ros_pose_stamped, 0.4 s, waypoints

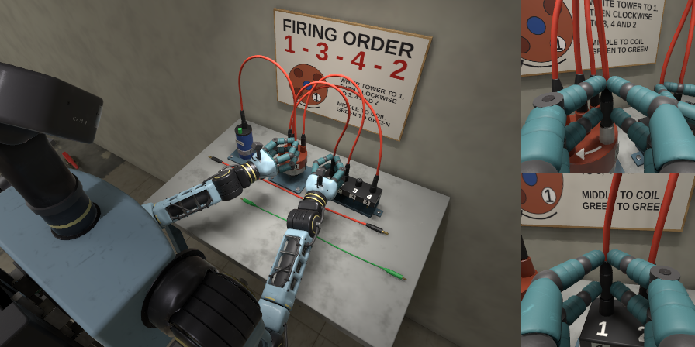R 633 -154 126, 99 13 3, 13 -99 2, 1, tips 18 -11 131, 19 7 131, -19 9 130, -19 -14 131. L 601 -40 160, 92 -38 7, -38 -92 -1, 0, tips 18 6 131, 19 -10 132, -19 -13 131, -19 10 131. Base. Camera -7 -402 799, 54 44 -72, 57 -82 -7
right_pose: {position: {x: 0.6333, y: -0.1535, z: 0.1261}, orientation: {x: -0.695, y: -0.053, z: -0.716, w: 0.041}}
right_gripper: {position: 0.0012}
right_thumb: {thumb_x: 0.0184, thumb_y: -0.0107, thumb_z: 0.1308}
right_index: {index_x: 0.0186, index_y: 0.0067, index_z: 0.1312}
right_middle: {middle_x: -0.0186, middle_y: 0.0091, middle_z: 0.1303}
right_ring: {ring_x: -0.0186, ring_y: -0.0138, ring_z: 0.1310}
left_pose: {position: {x: 0.6014, y: -0.0396, z: 0.1601}, orientation: {x: 0.670, y: -0.135, z: 0.717, w: 0.140}}
left_gripper: {position: 0.0000}
left_thumb: {thumb_x: 0.0184, thumb_y: 0.0064, thumb_z: 0.1312}
left_index: {index_x: 0.0186, index_y: -0.0096, index_z: 0.1317}
left_middle: {middle_x: -0.0186, middle_y: -0.0128, middle_z: 0.1306}
left_ring: {ring_x: -0.0186, ring_y: 0.0101, ring_z: 0.1307}
base: {forward: 0.0000, left: 0.0000, turn_left: 0.000}

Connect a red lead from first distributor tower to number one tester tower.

right_pose: {position: {x: 0.6126, y: -0.1570, z: 0.1336}, orientation: {x: -0.747, y: -0.101, z: -0.655, w: 0.057}}
right_gripper: {position: 0.0201}
right_thumb: {thumb_x: 0.0184, thumb_y: -0.0173, thumb_z: 0.1311}
right_index: {index_x: 0.0186, index_y: 0.0191, index_z: 0.1306}
right_middle: {middle_x: -0.0186, middle_y: 0.0188, middle_z: 0.1311}
right_ring: {ring_x: -0.0186, ring_y: -0.0184, ring_z: 0.1309}
left_pose: {position: {x: 0.5838, y: -0.0258, z: 0.1663}, orientation: {x: 0.731, y: -0.147, z: 0.657, w: 0.108}}
left_gripper: {position: 0.0205}
left_thumb: {thumb_x: 0.0184, thumb_y: 0.0190, thumb_z: 0.1309}
left_index: {index_x: 0.0186, index_y: -0.0185, index_z: 0.1313}
left_middle: {middle_x: -0.0186, middle_y: -0.0184, middle_z: 0.1315}
left_ring: {ring_x: -0.0186, ring_y: 0.0184, ring_z: 0.1309}
